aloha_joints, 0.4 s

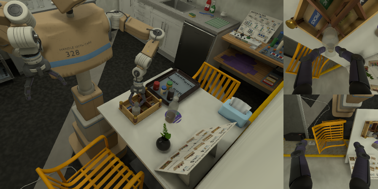R joints 157 29 -131 107 -73 52 65, 337 -279 1406, 0 0 -100, 0 100 0, 126, tips 0 -74 146, 0 74 147. L joints 83 28 -101 99 -63 -15 24, 417 158 1077, 18 -18 -97, 69 73 0, 23, tips 0 19 146, 0 -21 147. Torso joints 748. Base. Camera 976 -337 1947, -50 48 -72, 64 77 6
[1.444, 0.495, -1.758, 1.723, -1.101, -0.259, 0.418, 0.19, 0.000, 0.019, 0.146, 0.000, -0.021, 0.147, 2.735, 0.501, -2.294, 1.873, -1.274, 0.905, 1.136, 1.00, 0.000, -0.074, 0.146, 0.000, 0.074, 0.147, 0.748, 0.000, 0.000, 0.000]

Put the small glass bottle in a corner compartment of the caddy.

[1.444, 0.495, -1.758, 1.723, -1.101, -0.259, 0.417, 0.39, 0.000, 0.034, 0.146, 0.000, -0.033, 0.147, 2.735, 0.501, -2.294, 1.873, -1.274, 0.905, 1.136, 1.00, 0.000, -0.074, 0.146, 0.000, 0.074, 0.147, 0.748, 0.000, 0.000, 0.000]
